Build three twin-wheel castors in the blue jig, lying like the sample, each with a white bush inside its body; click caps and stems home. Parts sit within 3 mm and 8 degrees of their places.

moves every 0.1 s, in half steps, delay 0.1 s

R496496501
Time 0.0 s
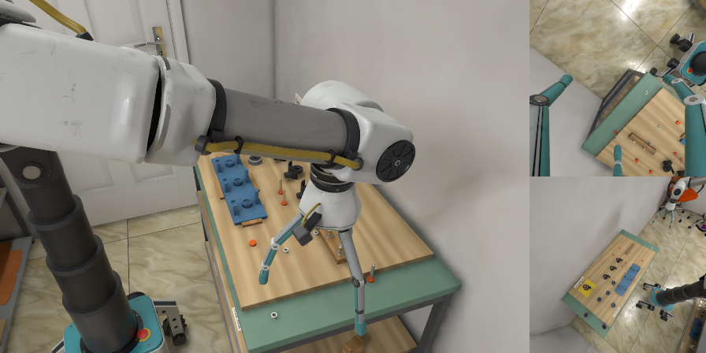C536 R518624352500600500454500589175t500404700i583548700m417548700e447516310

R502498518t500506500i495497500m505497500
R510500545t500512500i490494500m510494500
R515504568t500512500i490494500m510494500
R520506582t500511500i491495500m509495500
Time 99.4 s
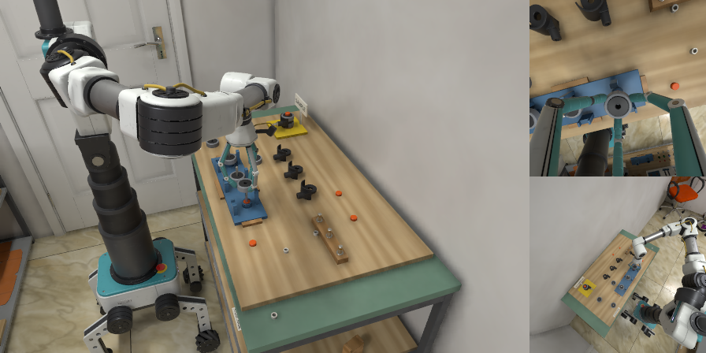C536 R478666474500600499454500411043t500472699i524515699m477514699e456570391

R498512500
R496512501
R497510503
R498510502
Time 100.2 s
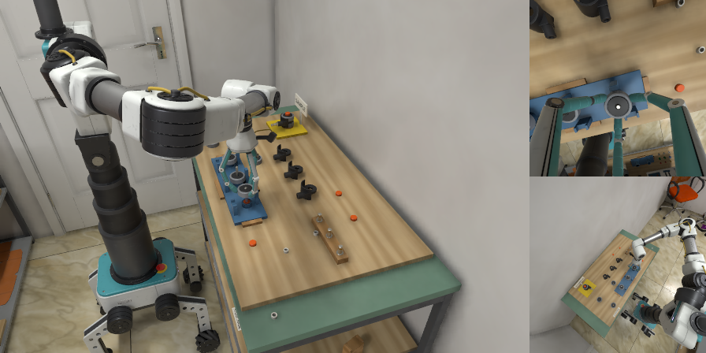C536 R478670474500600499454500411043t500472699i524515699m477514699e457572392

R498510502
R497512503
R497510503
R496510501
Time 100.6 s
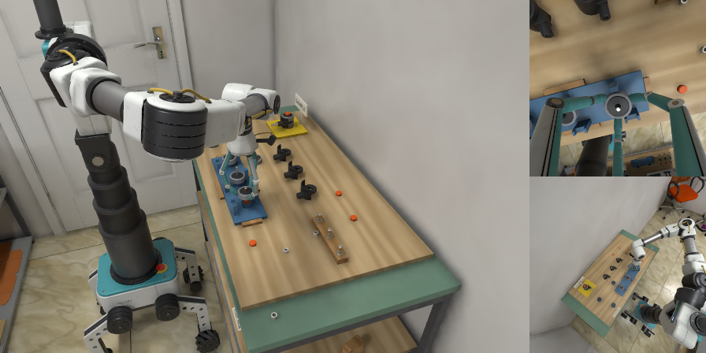C536 R478673474500600499454500411043t500472699i524515699m477514699e457573392

R498510500
R498512500
R498512500
R498510502
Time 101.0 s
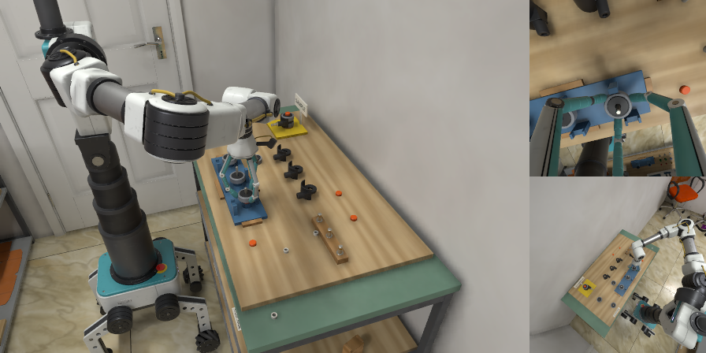C536 R478675474500600499454500411043t500472699i524515699m477514699e458574393

R498510502
R497510503
R496510501
hold
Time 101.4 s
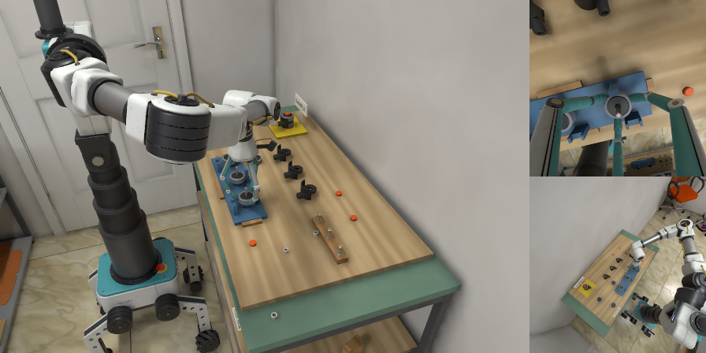C536 R478677474500600499454500411043t500472699i524515699m477514699e458574393

hold
hold
Rt500507498i489494497m511494497
Rt500501500i500500501m500500501
Rt500499500i501501500m499500500
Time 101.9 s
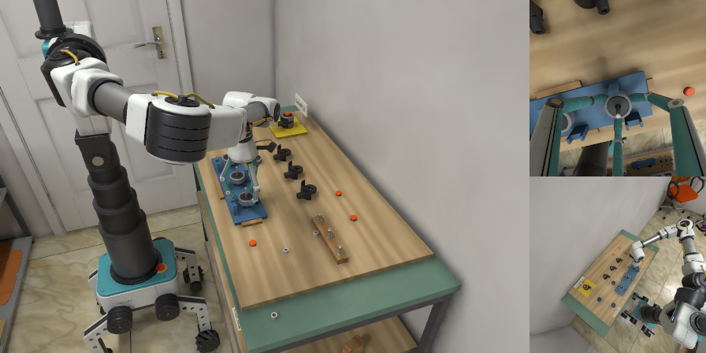C536 R478678474500600500454500411044t500472699i525515699m476514699e458575393

Rt500499500i501501500m499501500
Rt500498500i501501499m499501499
Rt500498500i502501500m498501500
Rt500495500i504502500m495503500
Rm495502500
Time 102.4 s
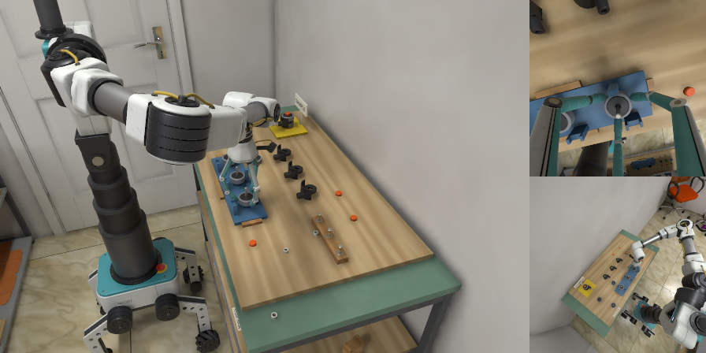C536 R478678474500600499454500411051t500468699i528517699m473516699e458575393

hold
Rt500499501
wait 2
R498482500
R498458500e490484490
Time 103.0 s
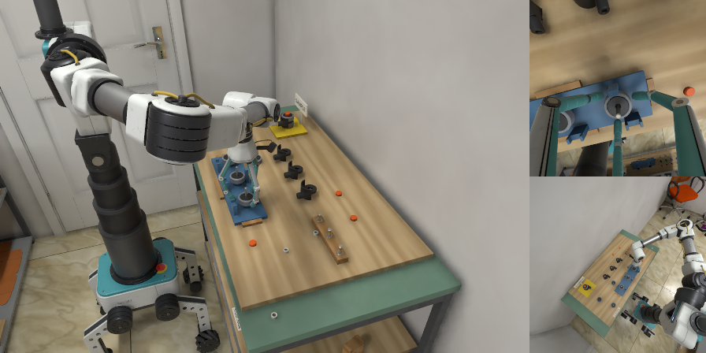C536 R478678474500600499454500411058t500464700i530518699m469518699e458575393

R498436500e487474489
R497426503
R497438503
R498462502
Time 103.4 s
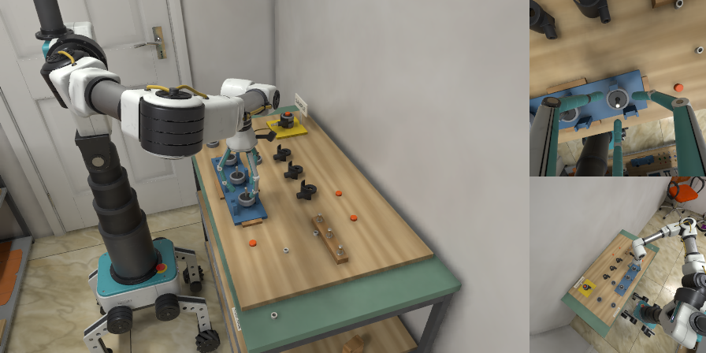C536 R478668474501600500454500411058t500464700i530518699m469518699e457571392

hold
hold
hold
hold
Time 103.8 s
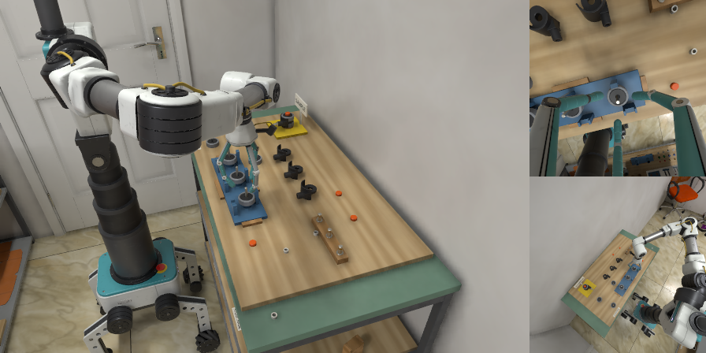C536 R478665474500600499454500411058t500464700i530518699m469518699e456570391

hold
R499484488t500503500i499499501m502499500
R504472470t500509500i494496501m507496500
R511466438t500512500i490494500m510494500
R517470410t500512500i489494500m510494500
R522480388t500505500i495497500m504498500
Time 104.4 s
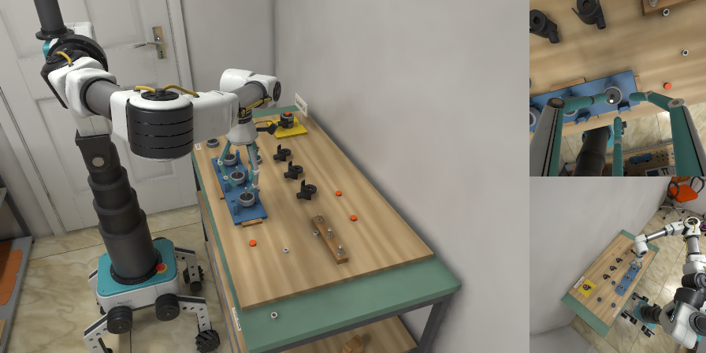C536 R479661469500600500454500411043t500473700i525514700m476514699e451570387

R524488378t500503500i496497500m504498500
R525494372t500504499i496497499m504498499
R527498371t500510497i489494496m510494497
R525504372t500501500i499500500m500499500
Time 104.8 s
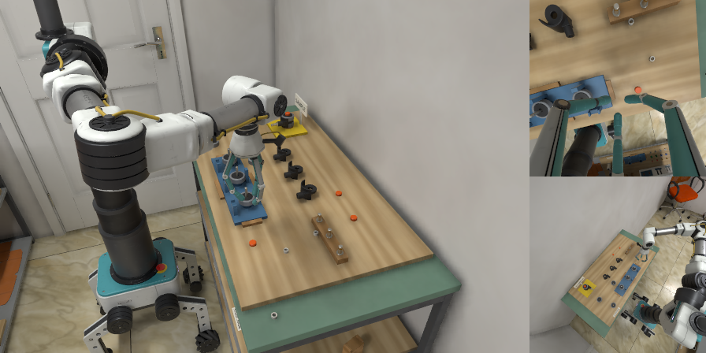C536 R484659448500600500454500411027t500481699i517510699m482510699e435574374

R525508372t500496501i503502501m498501501
R525512372i505503502m496502502
R525514374m499501501
R525520374
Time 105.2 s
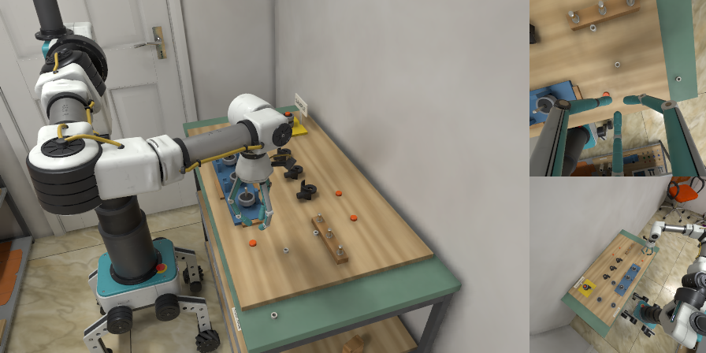C536 R489660424500600500454500411025t500481699i516509699m484509699e421579367

R525524374
R524532376
R523540380
R521552393500500498500
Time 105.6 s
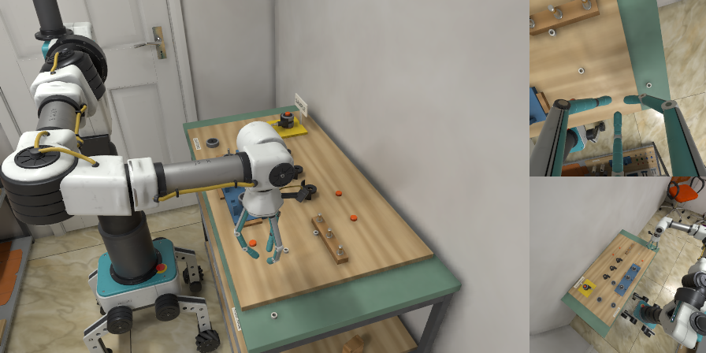C536 R493665402500600500454500411026t500481699i516510699m483510700e413580365

R519560410
R511560440
R505552468
R500534490
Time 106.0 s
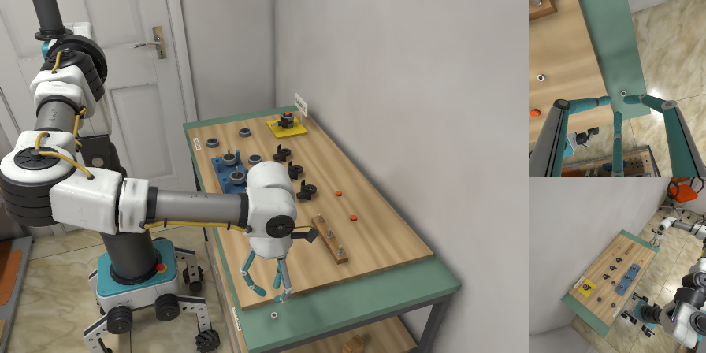C536 R497676385500600501454500411026t500481699i516510699m483510700e412580365

Re507510503
hold
hold
hold
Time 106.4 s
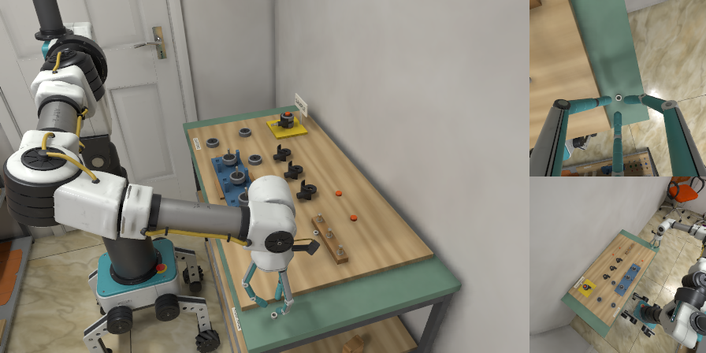C536 R498680383500600500454500411026t500481699i516510699m483510700e413581365

hold
R498500500
R498504500
R498508500
R497508503
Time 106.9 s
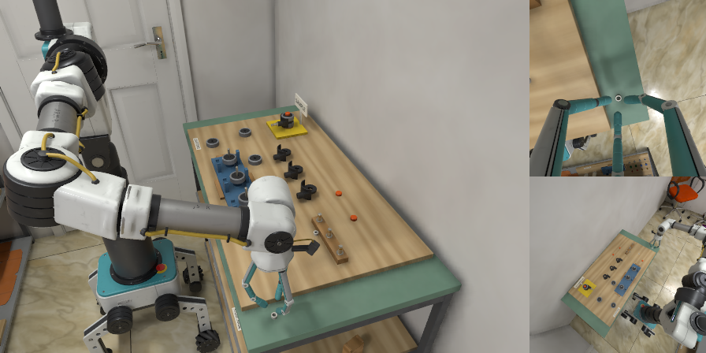C536 R498681383500600500454500411026t500481699i516510699m483510700e413581365

R497508503
R497506503
R498506500
R498508500
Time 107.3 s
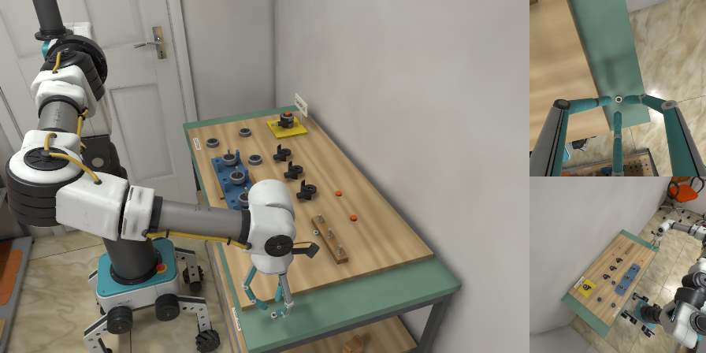C536 R497683383500600500454500411026t500481699i516510699m483510700e414581365

R498508500
R498508502
R497508503
R496508501
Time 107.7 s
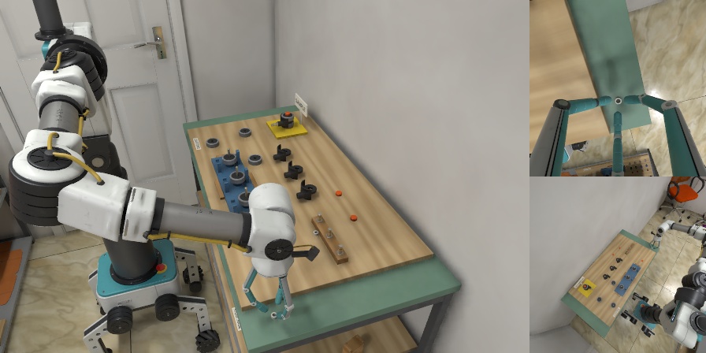C536 R498685383500600500454500411026t500481699i516510699m483510700e415581365

R496508501
R498506500500500500500
R498506502
R498506500
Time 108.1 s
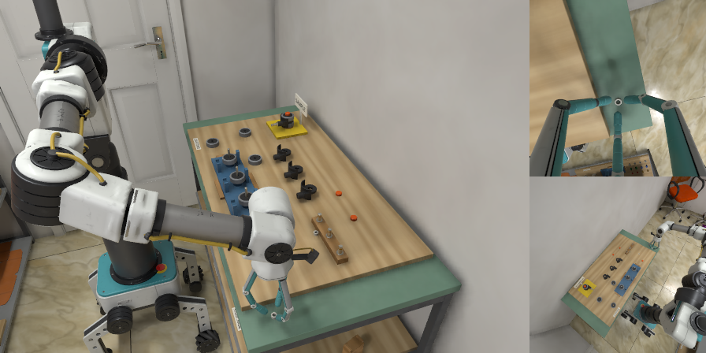C536 R498687383500600500454500411026t500481699i516510699m483510700e415581366

R496508501
R496508501
R498508500
R498508500
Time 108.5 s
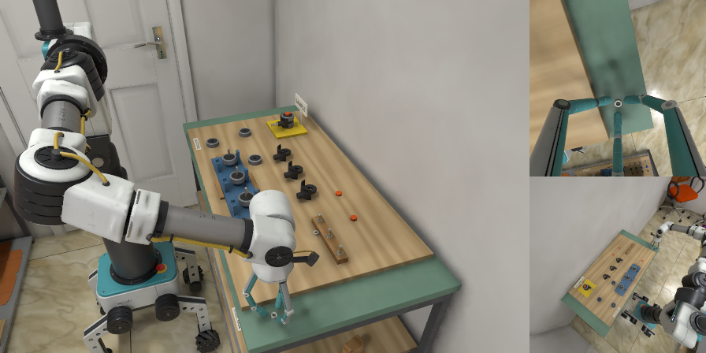C536 R497689383500600500454500411026t500481699i516510699m483510700e416581366

R498508502
R497506503
hold
R498496500
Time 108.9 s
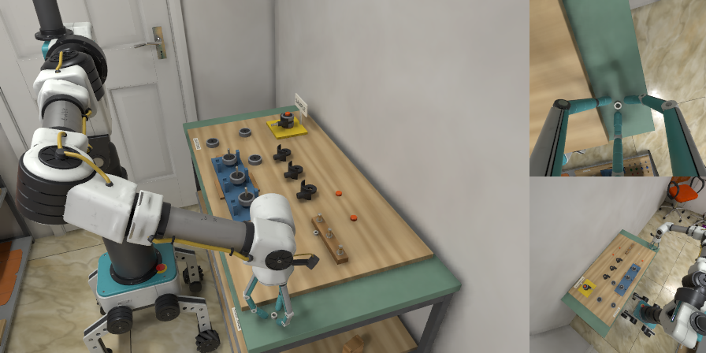C536 R498690383500600500454500411026t500481699i517510699m483510699e417581366

hold
hold
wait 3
Rt500504500i496498500m504498500
hold
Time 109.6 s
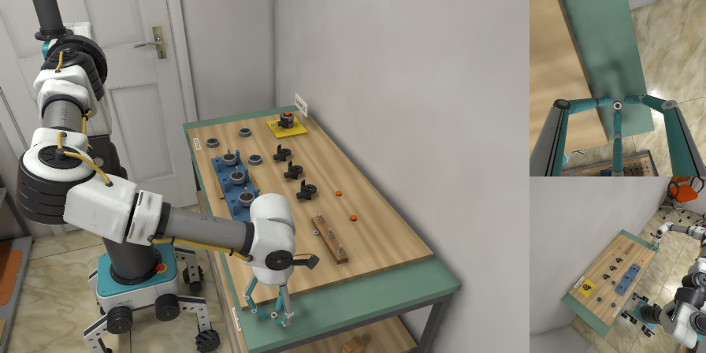C536 R498690382500600500454500411026t500481699i517510699m483510700e417581366

Rt500504500i496498500m504498500
Rt500504500i496498500m504497500
Rt500504500i496497500m504498500
Rt500504500i496497500m504498500
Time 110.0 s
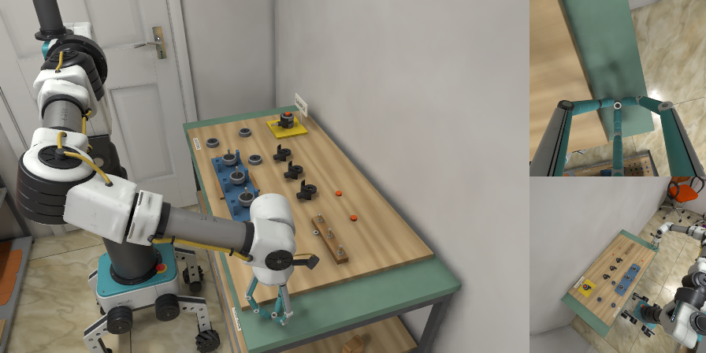C536 R498690382500600500454500411013t500487699i511507699m489506700e417581366

Rt500501499i499499499m502499499
Rt500504498i494496497m507496497
Rt500506498i491495496m509495496
hold
